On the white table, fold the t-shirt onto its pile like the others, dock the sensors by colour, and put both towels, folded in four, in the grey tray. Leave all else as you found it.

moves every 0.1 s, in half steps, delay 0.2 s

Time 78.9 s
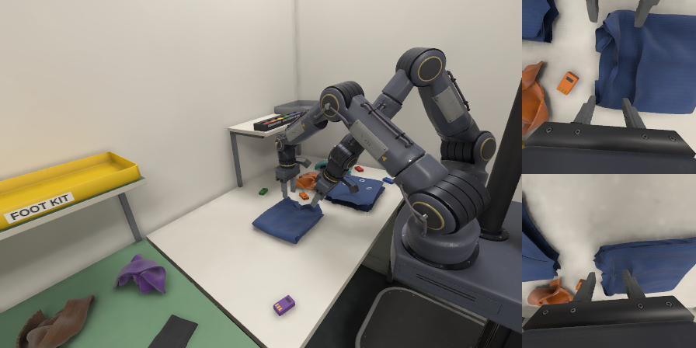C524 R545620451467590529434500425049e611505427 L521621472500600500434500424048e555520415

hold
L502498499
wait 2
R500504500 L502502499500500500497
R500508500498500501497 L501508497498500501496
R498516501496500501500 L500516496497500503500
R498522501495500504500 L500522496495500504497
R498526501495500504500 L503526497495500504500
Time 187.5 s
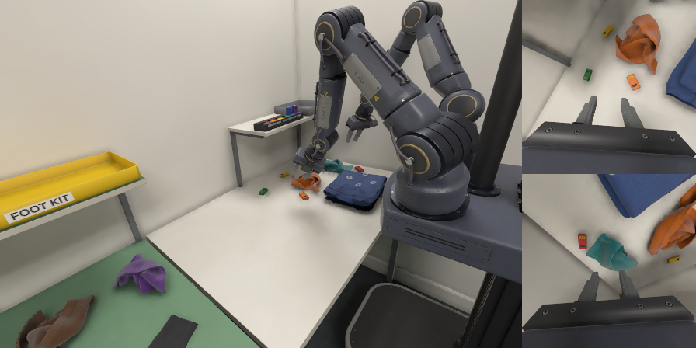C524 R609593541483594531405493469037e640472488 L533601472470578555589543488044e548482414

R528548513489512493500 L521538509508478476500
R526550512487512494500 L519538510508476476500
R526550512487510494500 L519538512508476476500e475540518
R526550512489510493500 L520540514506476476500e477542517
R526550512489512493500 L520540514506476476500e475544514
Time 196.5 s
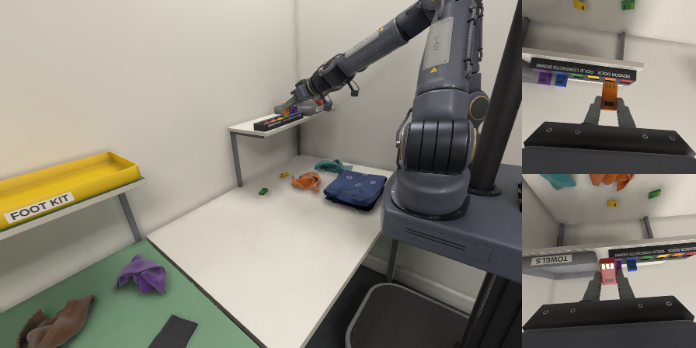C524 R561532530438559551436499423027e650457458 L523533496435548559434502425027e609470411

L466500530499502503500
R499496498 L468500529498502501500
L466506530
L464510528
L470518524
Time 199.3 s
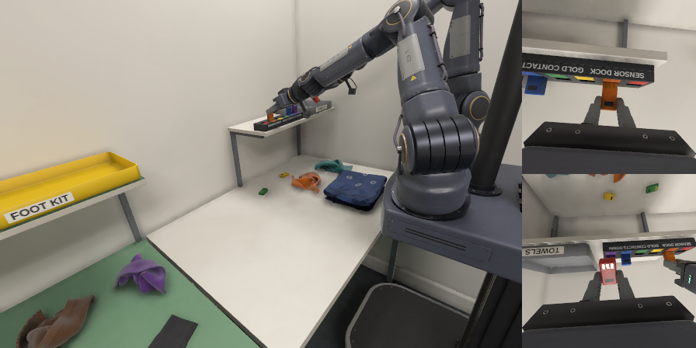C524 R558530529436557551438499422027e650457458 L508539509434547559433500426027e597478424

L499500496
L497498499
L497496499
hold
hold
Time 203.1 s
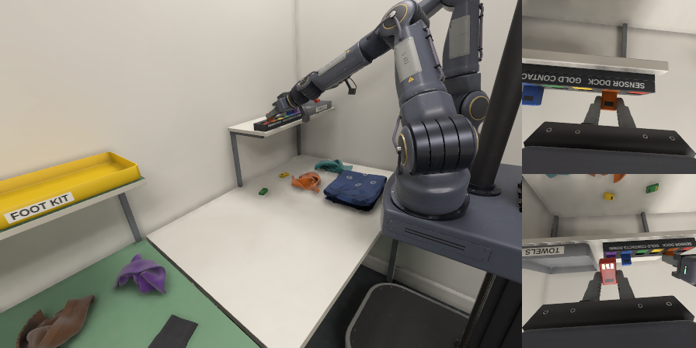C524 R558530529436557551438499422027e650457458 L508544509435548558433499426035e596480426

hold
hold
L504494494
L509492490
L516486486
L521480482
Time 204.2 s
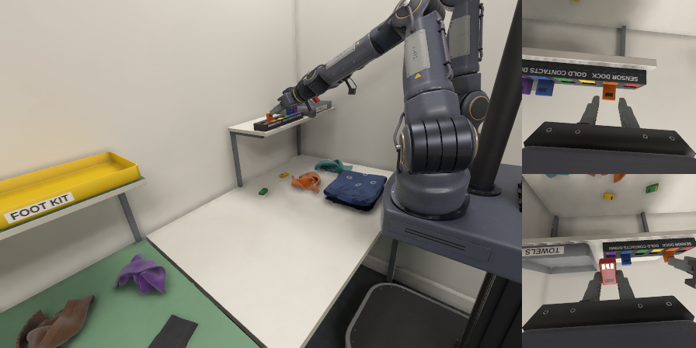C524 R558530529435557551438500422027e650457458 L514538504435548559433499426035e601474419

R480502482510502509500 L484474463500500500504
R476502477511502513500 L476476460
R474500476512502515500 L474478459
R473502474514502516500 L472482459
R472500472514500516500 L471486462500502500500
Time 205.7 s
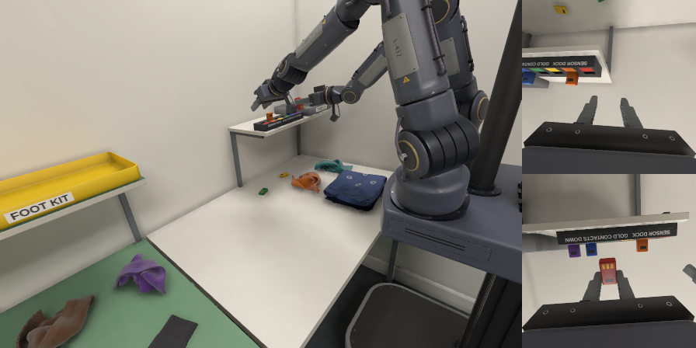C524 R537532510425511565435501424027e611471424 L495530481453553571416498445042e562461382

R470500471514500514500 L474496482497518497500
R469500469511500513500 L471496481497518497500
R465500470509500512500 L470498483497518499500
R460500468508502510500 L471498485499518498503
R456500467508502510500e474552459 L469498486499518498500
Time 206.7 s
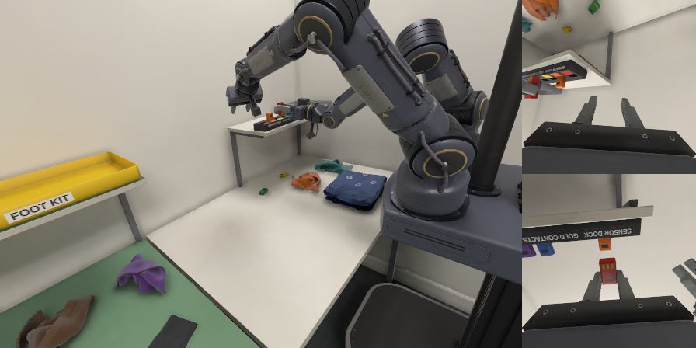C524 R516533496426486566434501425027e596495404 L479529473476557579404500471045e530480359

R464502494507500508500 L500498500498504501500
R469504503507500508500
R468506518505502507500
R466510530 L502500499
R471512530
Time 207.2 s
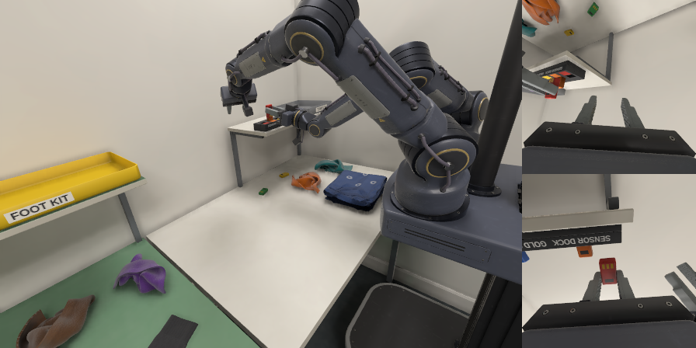C524 R505534495428478565433501426027e589505405 L477529472479557579404500474045e528482359

R479514523
R491512510
R499510503
R504506500
hold
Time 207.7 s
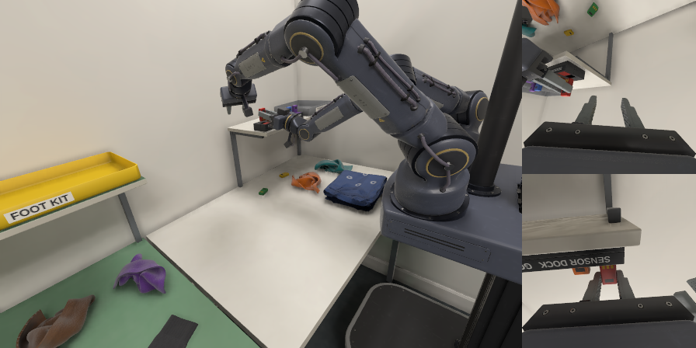C524 R500538500428478565433500426027e585509410 L477529472478558579404500474045e528482359

hold
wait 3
R504498500 L505498502
R505498502
hold
hold
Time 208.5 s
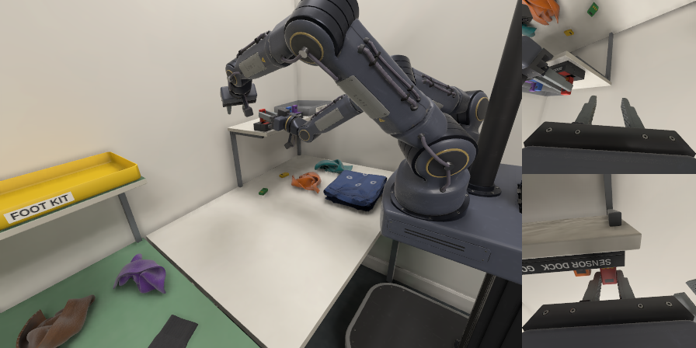C524 R500538500428478566433500426027e585510411 L477529473478558579404500474045e528482359

hold
R500498500
hold
R499500503
hold
R501500502
hold
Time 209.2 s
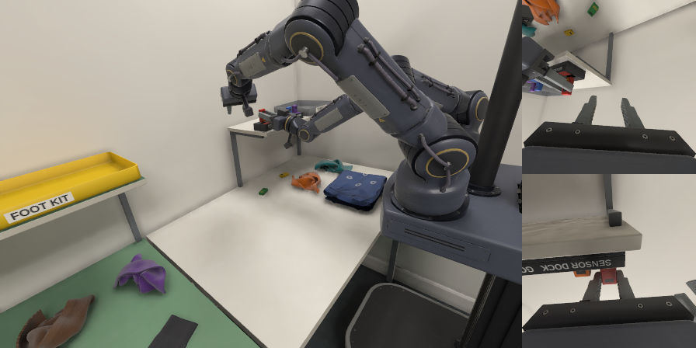C524 R499538501428478566433500426027e584510411 L477529473478558579404500474045e528482359

hold
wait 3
R503502501
R503504501
R504506499
R504504499
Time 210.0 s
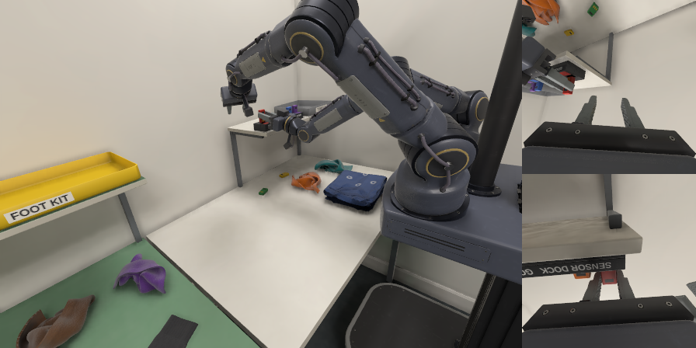C524 R499539501428478566433500426027e584511411 L477529473478558579404500474045e528482359

R504504499
R503502501
hold
hold
hold
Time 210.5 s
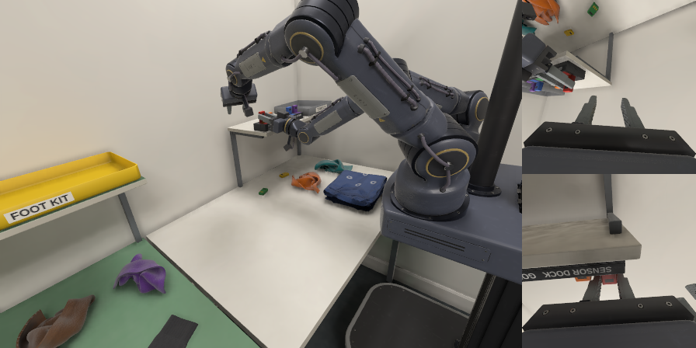C524 R499540501428478566433500426027e584511411 L477529473478558579404500474045e528482359

R504500499
R504502499
R504506500e497510497
R503506501e496512500
R502506499e496512500 L504498500
R502506499
R504504500
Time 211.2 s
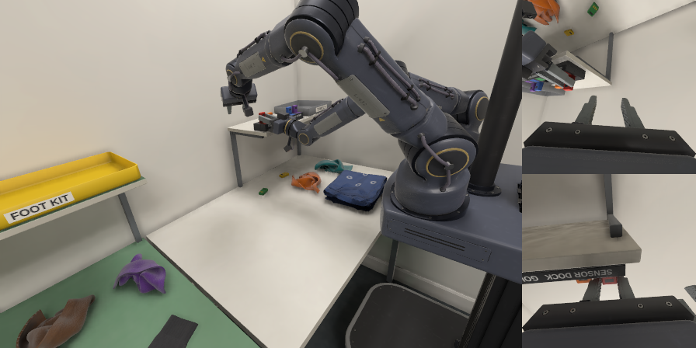C524 R499542501428478566433500426027e583513411 L477529473478558579404500474045e528482359

R504504500
hold
hold
hold
R503498501500500500510
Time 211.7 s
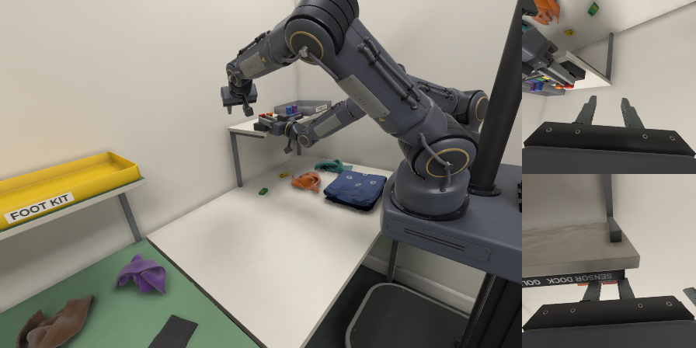C524 R499543501428478566433500426027e583514411 L477529473478558579404500474045e528482359

R503498501500500500507
hold
hold
hold
hold
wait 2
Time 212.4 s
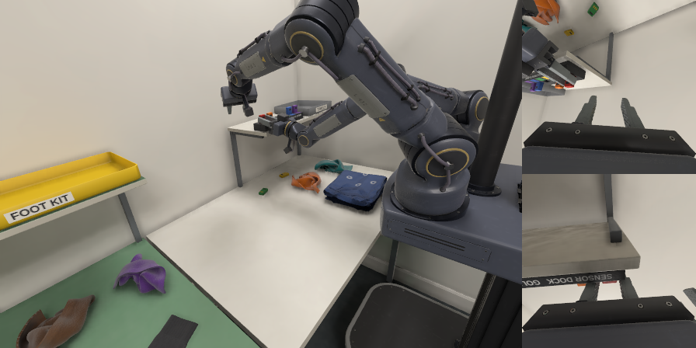C524 R499543501428478566433500426034e583514411 L477529473478558579404500474045e528482359

R507496495
R512496491
R520494484
R528496479
R537496473497500499500
R541498472496500495500
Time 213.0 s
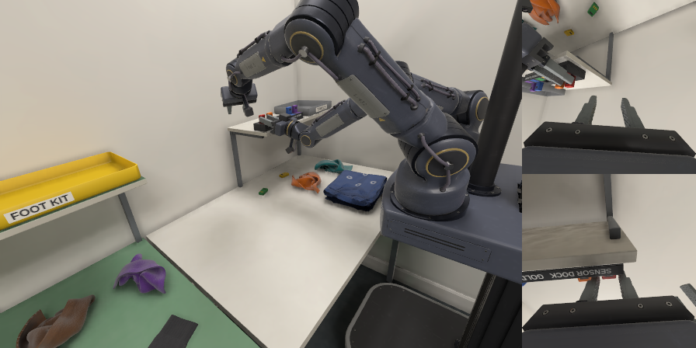C524 R502543498428478565433500426034e585512408 L477529473478558579404500474045e528482359

R548500474493500494500
R552504479491502493503
R554506484490502491500
R552504491490502491504
R545506500488502490500
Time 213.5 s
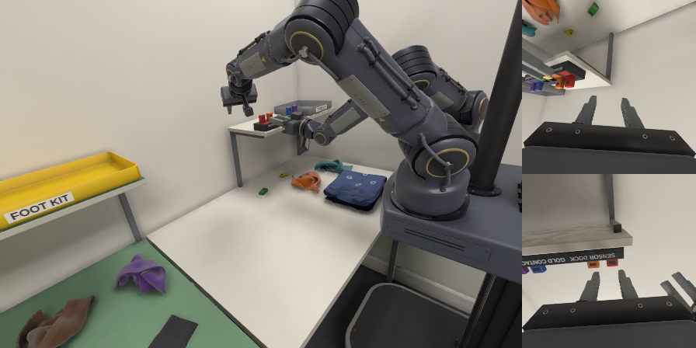C524 R514544492427486567432500426037e592504401 L477529473478558579404500474045e528482359

R538510505487502488503e522466501
R535514508487502488500 L505504496500498500500
R536520510486502486503 L510510492
R535524513484504487500 L514522486499494498500
R535528515484504487503 L518532480497492499503
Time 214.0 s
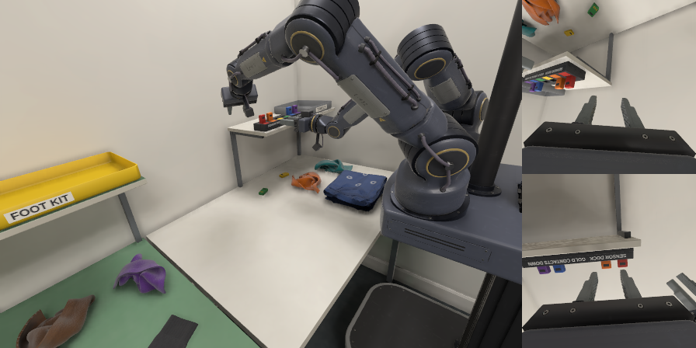C524 R524547493427502569431499427044e598494402 L478530472478558579404500473045e529481359

R533534515484502487500 L523542476497490497500
R533536515484502487504 L526548473497490497504
R534540517484502487500 L527552475495488498500
R534540517486502486500 L525552476495488498506
R534544517486502486500 L524550478495488498500
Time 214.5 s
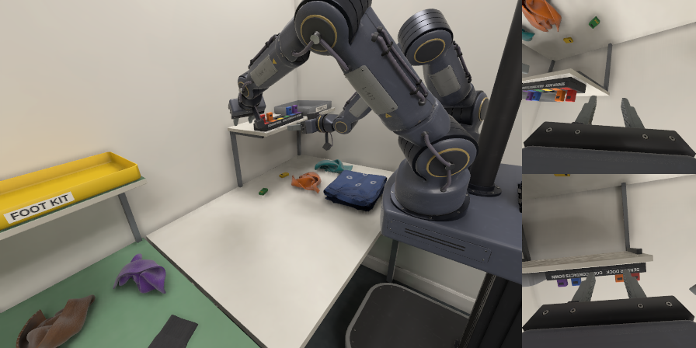C524 R532556497430520569429498429051e599487410 L483541466473560575407502465049e533477357

R532542516484502487506 L520550480497490497500
R530544517484502487500 L519550482497490497500
R527544515486502486503 L518552485494488496503
R527542515486502486500 L515550490494488496500
R527542515484502487500 L512550491495488498500
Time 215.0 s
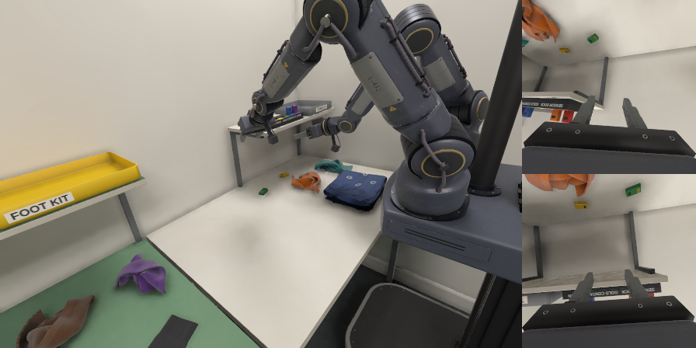C524 R539568501435537567428498431060e598483420 L488555461467564570411503455054e537474363

R523540515485502489500 L509550495497488497500
R519540516488502490500 L507548497497488497504
R513540519490502491500 L507550502494488496500
R512542521490502491504 L508550505494488496500
R509544524490502491500 L511552511495488498500
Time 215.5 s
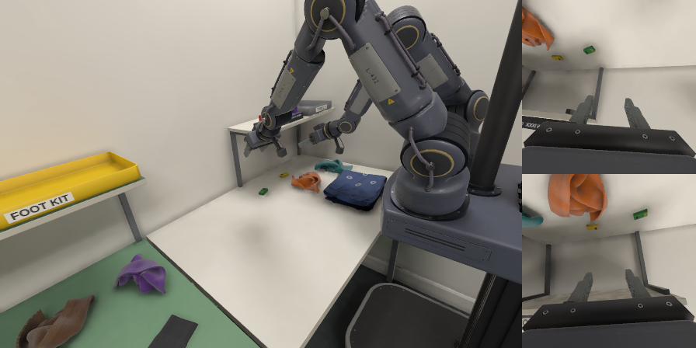C524 R544579505441551563426498433060e596482431 L489569460462567563416504446058e539472376

R508544527490502491505 L511554513495486498503
R504544528490502491500 L511552519495486498500
R503544531490502491500 L512552521495486498500
R501546532490500491500 L515552524495486498500
R497544533490500491500 L516552526494486496504
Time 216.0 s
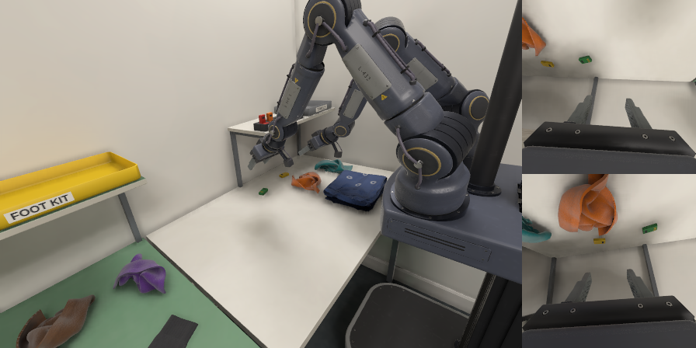C524 R545592513448562558425499434065e592486443 L492584465457572555424504435061e542476396

R495542532490502491500 L517550528494488496500
R493542533490502491504 L518550530497488497500
R492542531490502491500 L516548532497486497500
R491540533488502492505 L516548532495486498503
R490538529490500491500 L516544532494486496500
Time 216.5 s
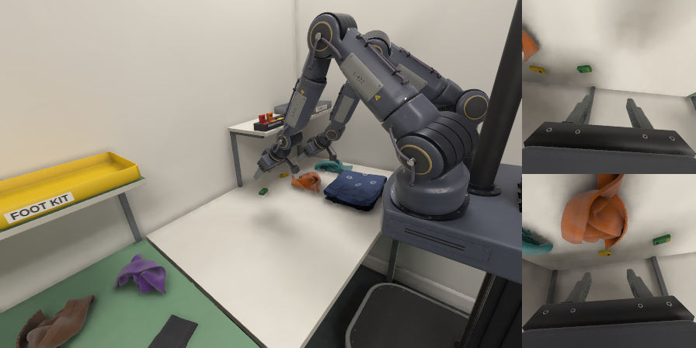C524 R543602521453570554424499435065e589492456 L495596472454575547432503427065e549484416

R488536530491500493500 L516544532494486496500
R486532526493500494500 L514542531497488497500
R485528527493502494500 L514540531497488497500
R482528526 L510536533497490497500
R481526529497500497500 L509534535497492497503
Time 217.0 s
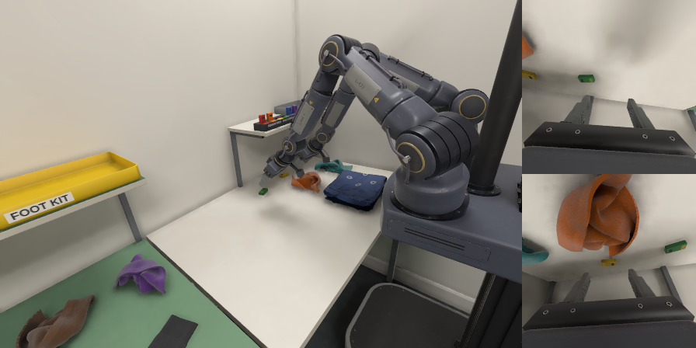C524 R539612529459577548423499436070e587499467 L498608480451578538441502420068e560495433

R481526529497500497500 L504534535497492499500
R478524532497500497500 L502532540497492499500
R475524535 L500530545497494499500
R475520535497500499500 L498528546497494499500
R472520534497500497500 L497528548497494499500
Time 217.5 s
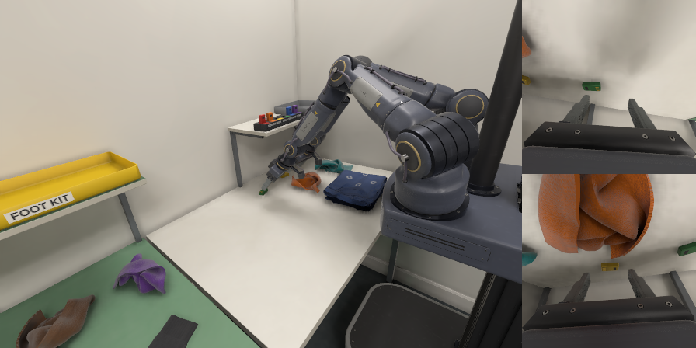C524 R533619538461580546423500436070e586509474 L499617491450580533447501415071e570509444

R472520534497500497500 L495526551497494499500
R471518532 L494522547499494498500
R476514526497502499500 L496518540499494498500
R481508518 L498512529
R489504511 L500508517
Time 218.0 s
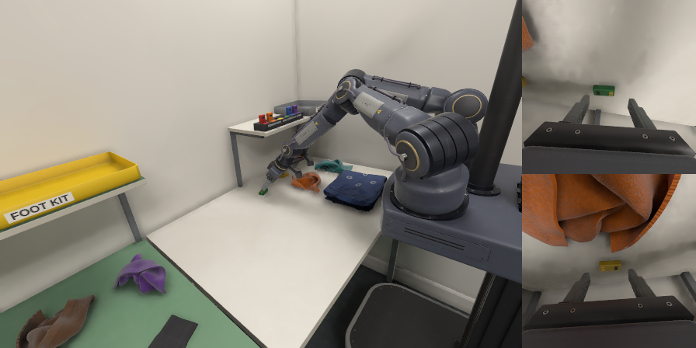C524 R526624546463582544423500437070e585519480 L498624503450582528451500413071e575526449

hold
R500498500 L500500500
hold
hold
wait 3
R499498496 L497496497
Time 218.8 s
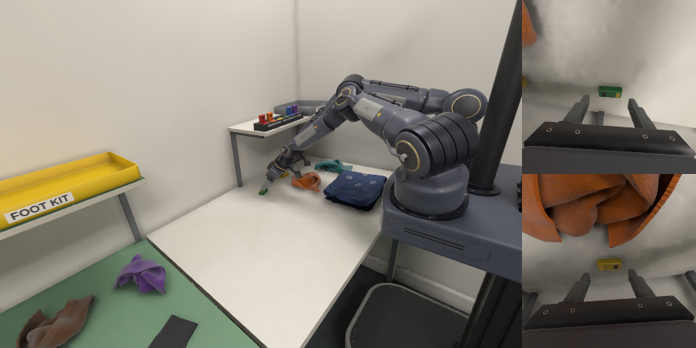C524 R524625548464582544422500437070e585521482 L497625506450582528452500412071e576529450

hold
L499498496
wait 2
R499502498 L499502498
R499506498500502500497 L497506499500498500497
R500514500500506500500 L496514500
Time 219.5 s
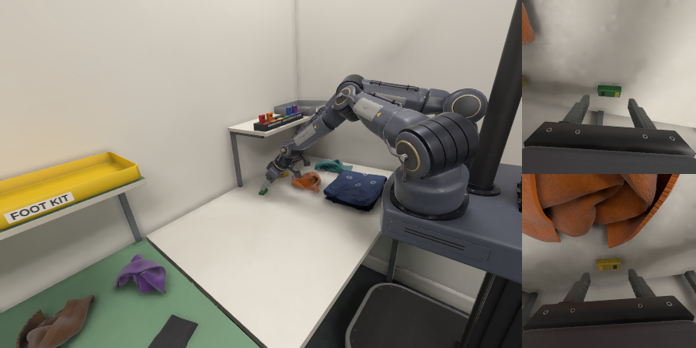C524 R524625548464582544422500437070e585522481 L497625506450582528452500412071e575529450

R498518501500508500500 L494518502
R496522501500506500500 L493520503
R493520505500504500497 L491520505
R496520508 L489520504
R495516508500502500500 L489518504
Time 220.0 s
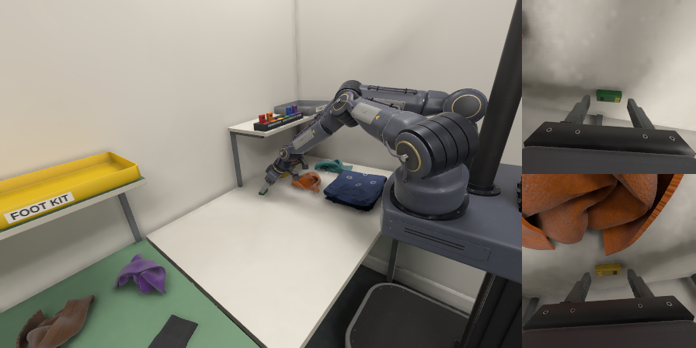C524 R523630548466582546419500441066e583528480 L495630507450582527453500412068e573535450

R494512507 L493512503
R495508504 L494508502
hold
hold
hold
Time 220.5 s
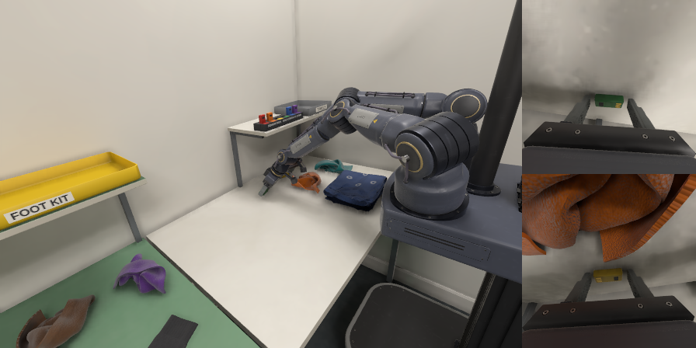C524 R522633550466582546419499441066e583533481 L493634508450582527453500412068e571539450

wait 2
R502498499502500499460 L501498497500500500460
R502498499502500499460 L501498497500500500460
R501498497500500500460 L501498497500500500460
R501498497500500500460
R501498497500500500460 L500498500500500500460
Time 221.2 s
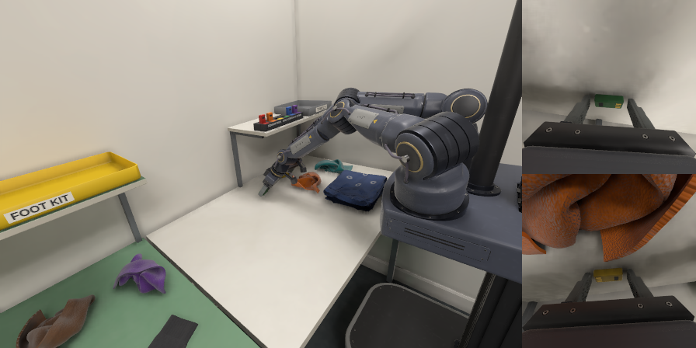C524 R522633550467582546419500441052e582533480 L493633508450582527452500412067e571539450

R501498497500500500490 L500498500500500500460
R502498499500500500490 L501498497500500500490
R502498499500500500490 L501498497500500500490
L501498497500500500490
hold
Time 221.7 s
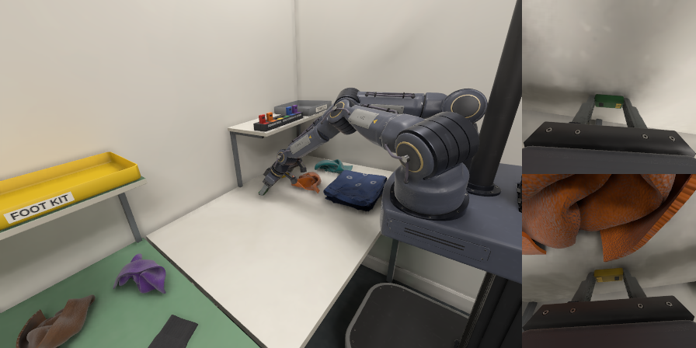C524 R522633550467582546419500441051e582533480 L493633508450582527452500412051e571539450

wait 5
R503492497 L502492495
R507484495 L503484490
R514470493 L503472484
R524462489 L503466473
R534456489 L500468460500496500500
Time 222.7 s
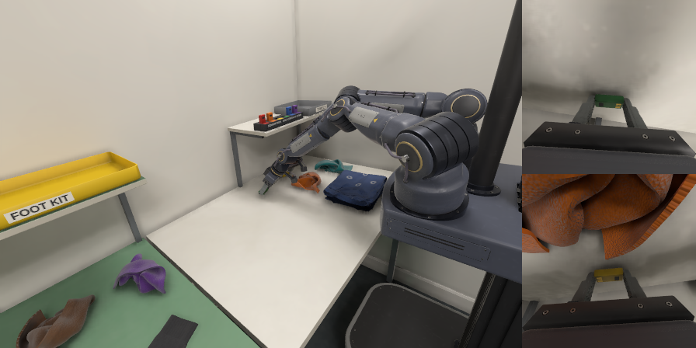C524 R523631550467582546419500441051e583529480 L493631506450582527452500412051e571535450

R547456493 L496476450500494500500
R555458499 L491484441500492500500
R560462501 L486484433500492500500
R563468502 L482488428500490500500
R565472503 L481488426500490500500
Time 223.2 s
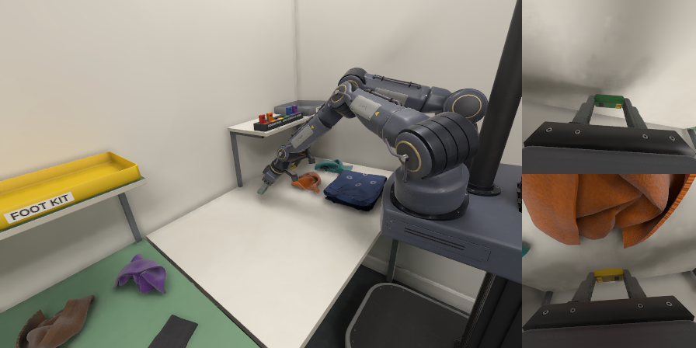C524 R535620549466582546419500441051e588513481 L492625493448582525457500410051e571523448

R566476505 L483492425500492500500
R565480503 L488492428500492500500
R565484503 L494496432500492500500
R565484503 L502496437500492500500
R569484506 L510498436500492500500
